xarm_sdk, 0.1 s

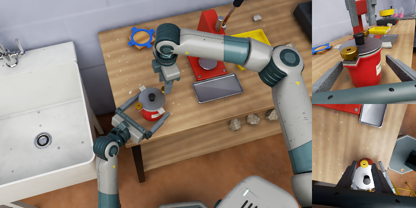R 593 81 150, 0 0 -100, -97 -25 0, 44. L 563 129 47, 69 -68 -26, -70 -71 0, 128. Base. Camera 75 168 1055, 44 -5 -90, -9 -100 1
right.set_servo_cartesian([593.2, 81.0, 150.2, 179.9, -0.1, -75.8])
right.set_gripper_position(291)
left.set_servo_cartesian([563.2, 129.3, 47.2, 179.2, -75.1, -43.6])
left.set_gripper_position(850)
base.move(0.0, 0.0, 0.0)

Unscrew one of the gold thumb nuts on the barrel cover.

right.set_servo_cartesian([592.8, 80.9, 149.8, 179.9, -0.1, -76.2])
left.set_servo_cartesian([576.9, 115.6, 42.5, 179.4, -75.1, -43.7])
base.move(0.0, 0.1, 0.0)
